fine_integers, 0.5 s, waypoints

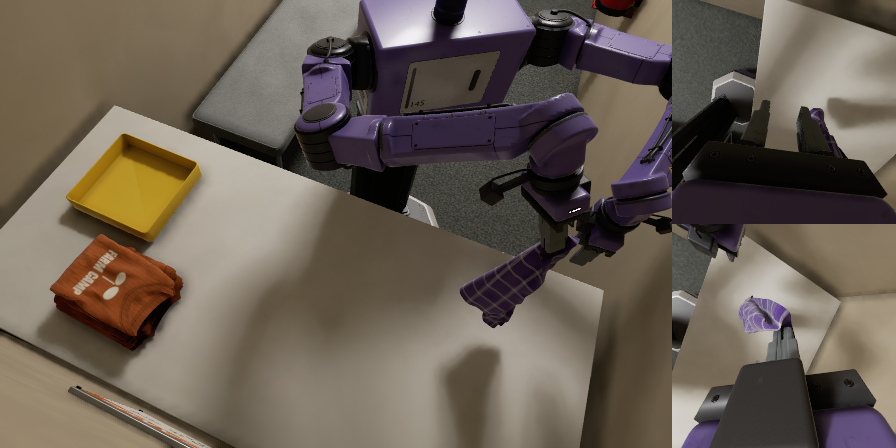R 568 1 464, 35 25 -90, 93 1 36, 2. L 516 188 253, 0 0 -100, 84 -54 0, 39. Base. Camera 812 -414 1093, -47 12 -87, 21 98 2
56796,112,46353,20476,21683,6553,223,51622,18773,25311,-27567,-15061,-5,3862,0,0,0

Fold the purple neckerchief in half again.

55652,-674,45227,20374,22037,6481,510,51647,18789,23850,-27568,-15062,-4,3862,8,0,1
